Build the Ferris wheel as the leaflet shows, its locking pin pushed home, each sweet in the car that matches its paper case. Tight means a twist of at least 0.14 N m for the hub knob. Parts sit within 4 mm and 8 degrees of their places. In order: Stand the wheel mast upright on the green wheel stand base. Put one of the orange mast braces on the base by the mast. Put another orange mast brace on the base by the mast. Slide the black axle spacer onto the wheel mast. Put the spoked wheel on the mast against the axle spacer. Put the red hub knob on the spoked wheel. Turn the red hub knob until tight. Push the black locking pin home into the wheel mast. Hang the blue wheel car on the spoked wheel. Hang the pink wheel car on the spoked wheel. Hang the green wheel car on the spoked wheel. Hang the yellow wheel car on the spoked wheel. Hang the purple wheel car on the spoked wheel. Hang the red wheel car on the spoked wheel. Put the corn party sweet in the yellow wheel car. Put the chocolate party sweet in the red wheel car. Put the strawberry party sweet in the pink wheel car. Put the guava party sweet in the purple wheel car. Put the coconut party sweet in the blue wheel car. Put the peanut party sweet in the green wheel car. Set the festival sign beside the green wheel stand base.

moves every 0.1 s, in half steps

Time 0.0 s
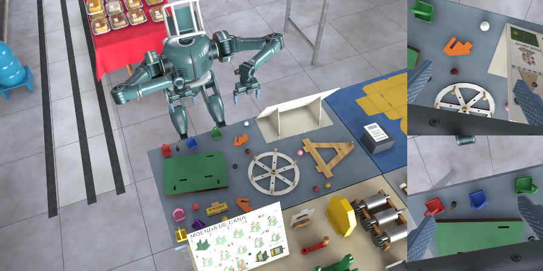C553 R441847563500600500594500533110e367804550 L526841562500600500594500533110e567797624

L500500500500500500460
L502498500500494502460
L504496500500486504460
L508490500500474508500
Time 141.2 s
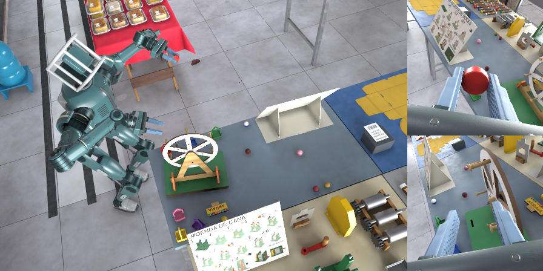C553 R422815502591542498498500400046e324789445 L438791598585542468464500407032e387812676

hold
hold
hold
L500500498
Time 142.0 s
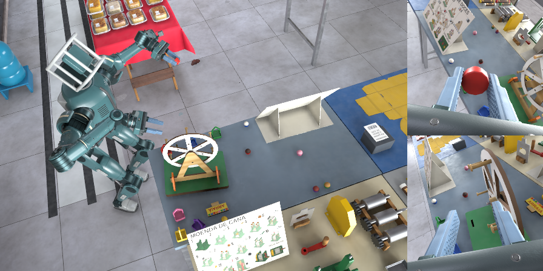C553 R422815502591542498498500400046e324789445 L438795594579550464466486407032e389813674

L503542452467496549500
L503546442461494557500
L503548438461492559500
L503548436461490561500
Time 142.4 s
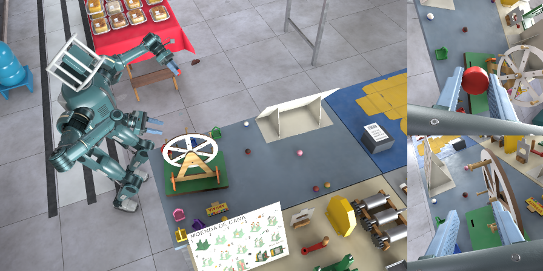C553 R422815502591542498498500400046e324789445 L439805582557566451483451414032e395816666

L503546438463488561500
L501544436463488561500
L503542436465488561500
L503540436465486561500
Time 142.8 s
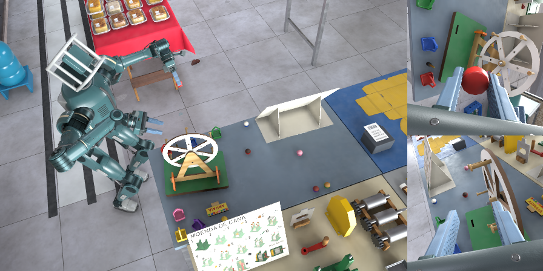C553 R422815502591542498498500400046e324789445 L440814569531571437518430430032e400822658

L503540436465484563500
L503538436467484563500
L503536434469484563500
L505534432469482561500
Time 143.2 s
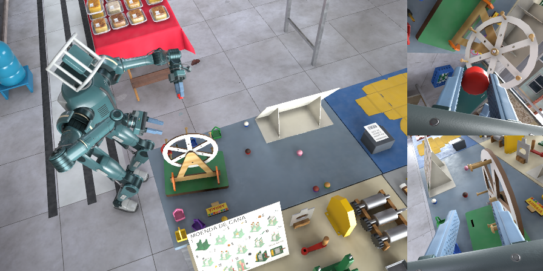C553 R422815502591542498498500400046e324789445 L440821557511565425552432449032e403830649

L507534434469482561500
L507534434469482563500
L507534434471482565500
L509532434473480565500
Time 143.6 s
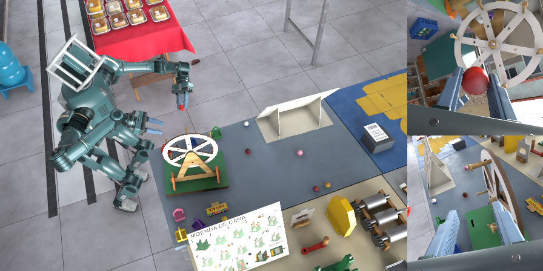C553 R422815502591542498498500400046e324789445 L442828543496549413584454470032e403840641

L511532434473480565500
L513532434473480563500
L513532434473480563500
L513532432475478565500
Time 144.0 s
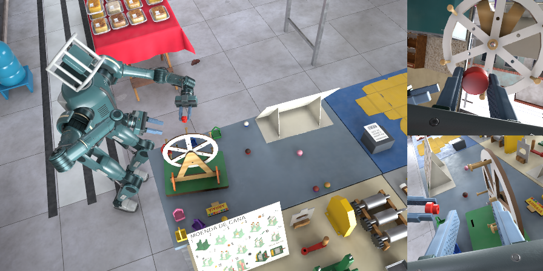C553 R422815502591542498498500400046e324789445 L445835527491524403600499491032e402850631

L515532434477478565500
L517534434477478565500
L517532436475478565500
L517532438477478563500
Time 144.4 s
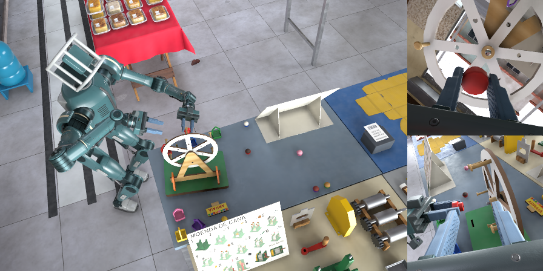C553 R422815502591542498498500400046e324789445 L448842513500505400590544502032e398859621

L515528446481480554500
L513524454485484544500
L509518468489488532500
L506512480492492522500
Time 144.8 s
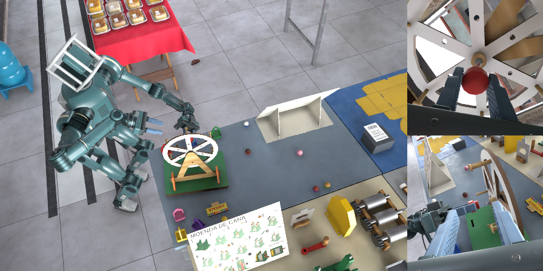C553 R422815502591542498498500400046e324789445 L450847505510496401572569505032e394863613

L504506490496496510500
hold
hold
hold
L498500498502500500500
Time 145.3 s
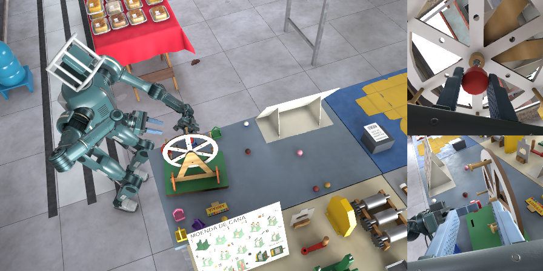C553 R422815502591542498498500400046e324789445 L451847504512496401570571505032e394864612

L498502494
L498502490502500500500
L498504488502502500500
L498502488502502500500
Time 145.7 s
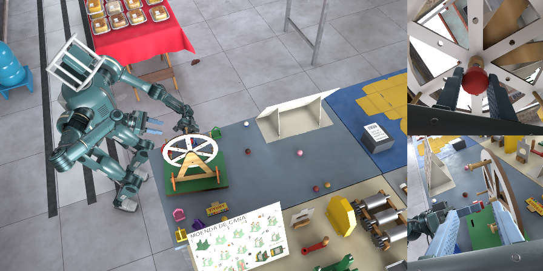C553 R422815502591542498498500400046e324789445 L451848502511497401570571506032e394863611

L500502488
L502502488502500500500
L502502488
L500500488502500500500
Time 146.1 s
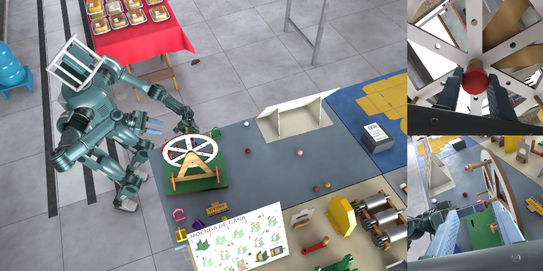C553 R422815502591542498498500400046e324789445 L451848500511498401570571506032e394862609

L500500490
L502498490504500500500
L502498492507500472500
L500498496510500428500
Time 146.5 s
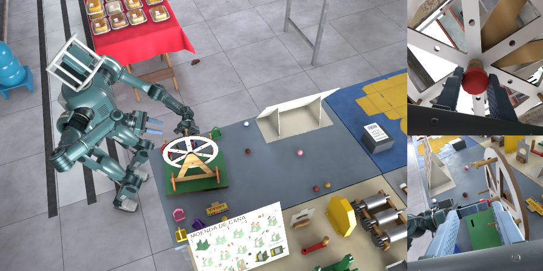C553 R422815502591542498498500400046e324789445 L451848498511501401579560509032e395860607

L500502500512500396500
L500502500514500384500
L500502498514500384500e492510490
L500500498513498382500
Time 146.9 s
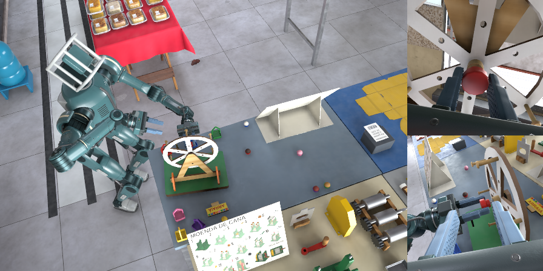C553 R422815502591542498498500400046e324789445 L451848498511501401598482511032e394861606

L500500500514498384500
L500498500514500384500
L500500500514500384500
L500502500515500382500
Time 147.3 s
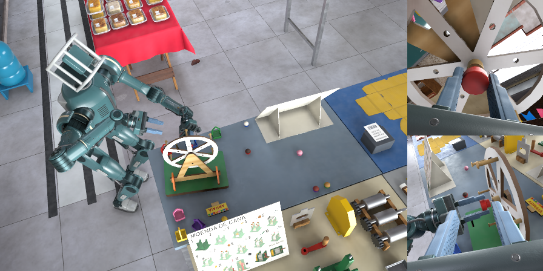C553 R422815502591542498498500400046e324789445 L451848498513502401551414505032e393863605

L500502500516500384500
L502500502514500384500
L500500502514500384500
L500500502513500382500
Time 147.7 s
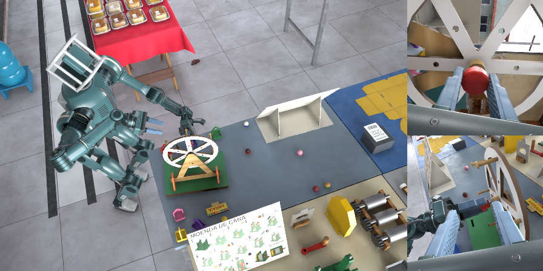C553 R422815502591542498498500400046e324789445 L451848498514501401471405495032e392864605

L500500500514500384500e490508490
L500500500514500384500
L500500502514498384500
L500500502514500384500
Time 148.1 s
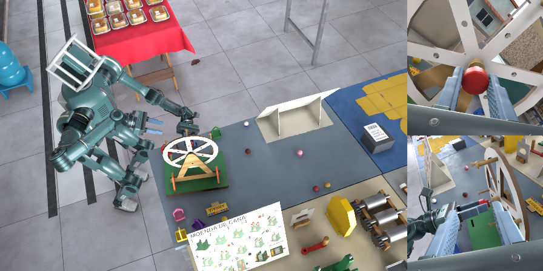C553 R422815502591542498498500400046e324789445 L451848498515500401410458487032e390865603

L500500502514500384500
L500500500513500382500
L500500502513500382500
L500500502514500384500
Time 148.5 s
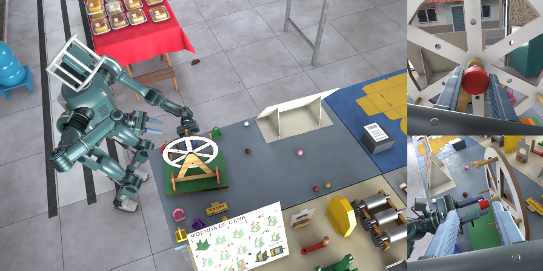C553 R422815502591542498498500400046e324789445 L451848499513498401409541487032e390866603

L500502502515500382500
L500502500515500382500
L500500502513500382500
L498500502513500382500
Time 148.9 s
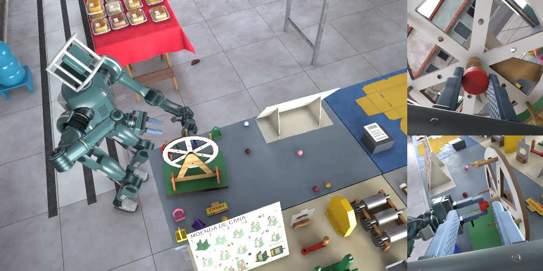C553 R422815502591542498498500400046e324789445 L451848499511498401470595495032e390866602

L500500502510498412500
L500500500505500456500
L500500500502500488500
hold
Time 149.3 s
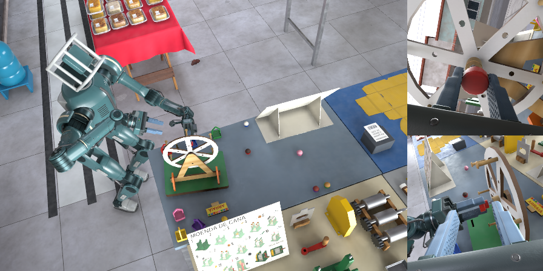C553 R422815502591542498498500400046e324789445 L451848499511499401500600499032e389866602

hold
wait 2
L500500504
L500500506
L500500506e496506498
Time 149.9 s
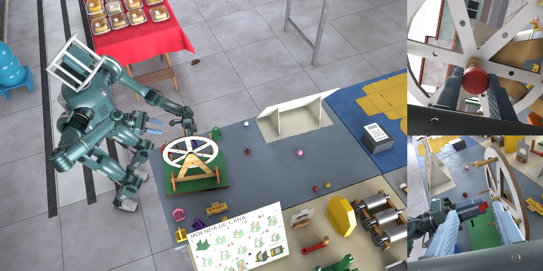C553 R422815502591542498498500400046e324789445 L451848500511499401499600499032e390866603

L500500504
L498500504
hold
L500500506
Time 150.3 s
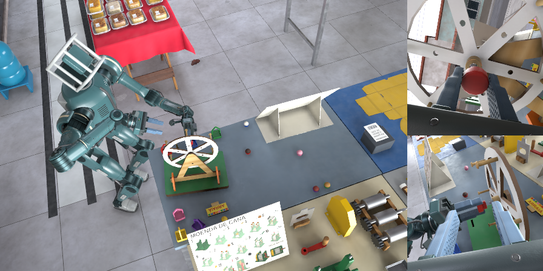C553 R422815502591542498498500400046e324789445 L451849500511499401499600499032e389867603

L500500506
L500500506
L498500504
L498500504
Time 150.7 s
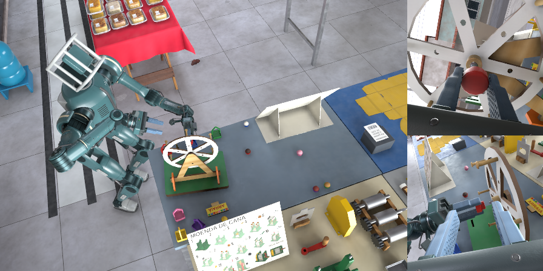C553 R422815502591542498498500400046e324789445 L450849502511499401499600499032e389868604

L498500504
L500500506
hold
L500500506
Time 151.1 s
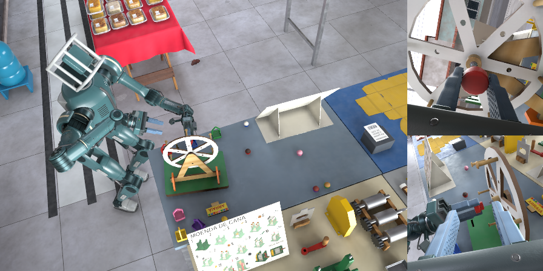C553 R422815502591542498498500400046e324789445 L450849503511499401499600499032e389868604

hold
L500500506
L500500504
L500500506
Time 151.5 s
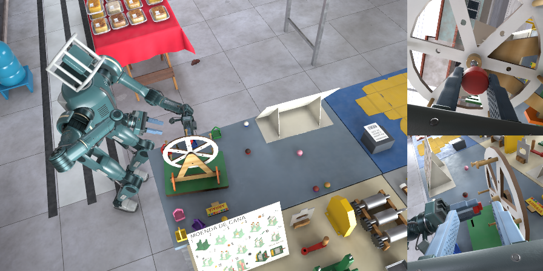C553 R422815502591542498498500400046e324789445 L450849504511499401499600499032e389869605

L498500504
L498500504
L500500504
L500500502
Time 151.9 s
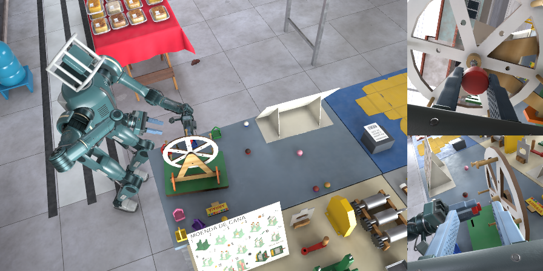C553 R422815502591542498498500400046e324789445 L450849505511499401499600499032e389869606

hold
hold
L500500500
L500500506
L498500512
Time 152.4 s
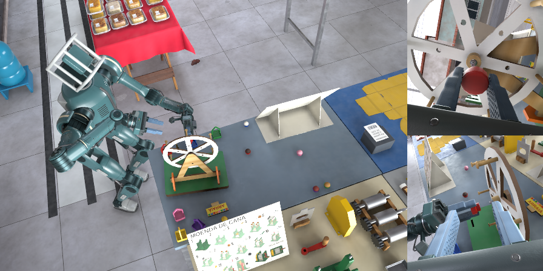C553 R422815502591542498498500400046e324789445 L450849505511499401499600499032e389869607

L498500516
L498500514500500508500
L500500508495500548500
L500500502490502592500
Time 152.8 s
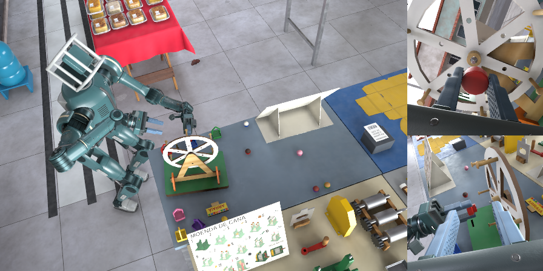C553 R422815502591542498498500400046e324789445 L450849508512499401486599498032e389870609

L500500500487502618500
L500500500487502622500
L500500500487502622500
L500500500487502624500e500500500
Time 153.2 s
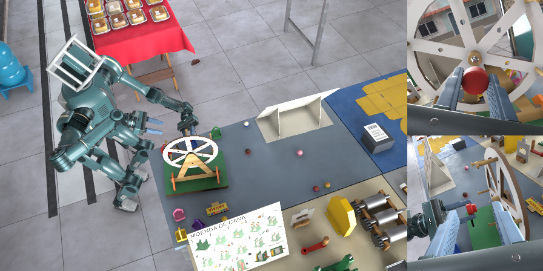C553 R422815502591542498498500400046e324789445 L450849508511499401411544490033e389870610

L500500500487502622500
L500500500487502622500
L500500500487500624500
L500500500487502622500
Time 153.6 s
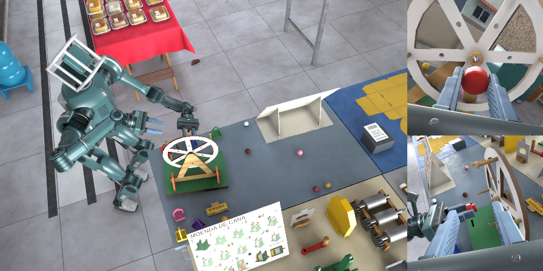C553 R422815502591542498498500400046e324789445 L450849508511499401406469489033e390869611

L500498500487502622500
L500500500487502624500
L500500500487502624500e502498504
L500500500487502624500
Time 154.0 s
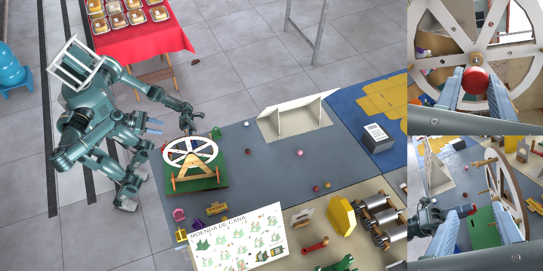C553 R422815502591542498498500400046e324789445 L450849508511499401475403498033e391868612

L500500500487502624500
L500500500487502622500
L498500500487502622500
L500500500487502624500
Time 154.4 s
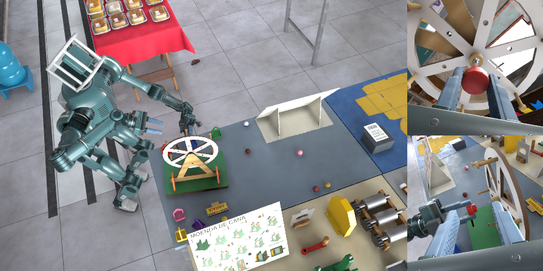C553 R422815502591542498498500400046e324789445 L450849508512499401558419508033e392867614

L500500500487502622500e504494506
L500500500487502624500
L500500500487502624500
L500500500487502624500
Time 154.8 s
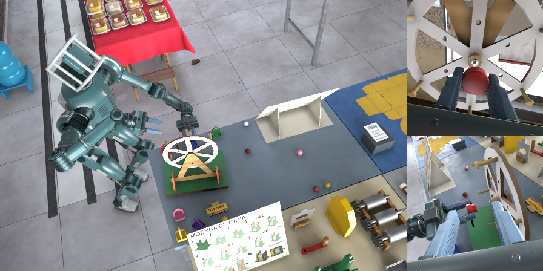C553 R422815502591542498498500400046e324789445 L450849508512499401599495512033e393865616

L500500500487502622500
L500500500486502614500
L500500500492502574500
hold
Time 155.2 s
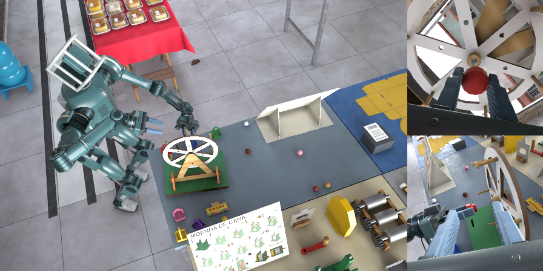C553 R422815502591542498498500400046e324789445 L450849508512499401582557509032e395863618

hold
L498500500500500500500
hold
L500500500
hold
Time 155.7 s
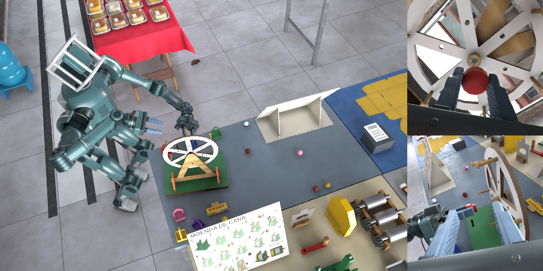C553 R422815502591542498498500400046e324789445 L450849508512499401581558509032e395863618

L500500494
L500498490
L502498488502500500500
L502498490
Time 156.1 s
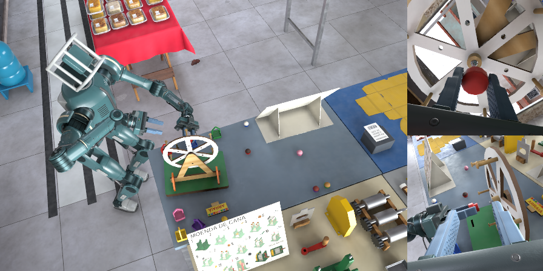C553 R422815502591542498498500400046e324789445 L450848506511500401581557509032e396862617

L502498488502502502500
L500498488
L500498488502500500500
L500500488
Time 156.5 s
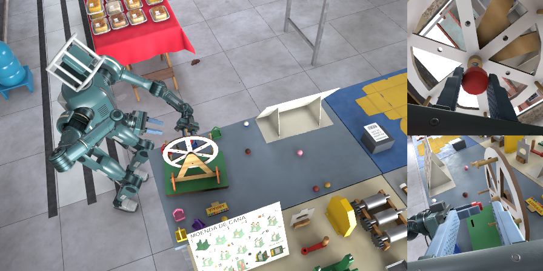C553 R422815502591542498498500400046e324789445 L450848503511501401581558509032e396860615

L502498488502500500500
L502498488
L502498488
L500500488502500500500
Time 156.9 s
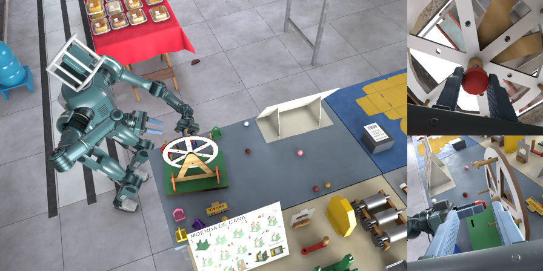C553 R422815502591542498498500400046e324789445 L450848501511502401581558510032e397859612

L502498488
L502498490502500500500
L502500488
L502500488
